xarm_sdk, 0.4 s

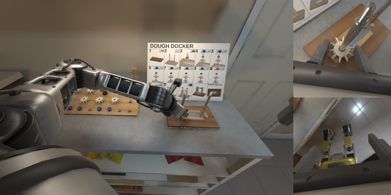R 319 -121 288, 0 0 -100, 0 -100 0, 110. L 482 122 48, 66 -26 -71, -36 -93 0, 55. Base. Head 35 40. Camera 110 49 413, 63 44 -64, 57 -82 0
right.set_servo_cartesian([319.1, -121.2, 288.2, -180.0, 0.0, 0.0])
right.set_gripper_position(850)
left.set_servo_cartesian([482.0, 122.3, 48.0, -179.9, -45.2, -21.3])
left.set_gripper_position(423)
base.move(0.0, 0.0, 0.0)
head.move(35.1, 39.9)

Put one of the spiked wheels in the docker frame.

right.set_servo_cartesian([318.9, -121.2, 288.4, -180.0, 0.0, 0.0])
left.set_servo_cartesian([481.7, 122.4, 36.7, -180.0, -45.2, -21.2])
left.set_gripper_position(377)
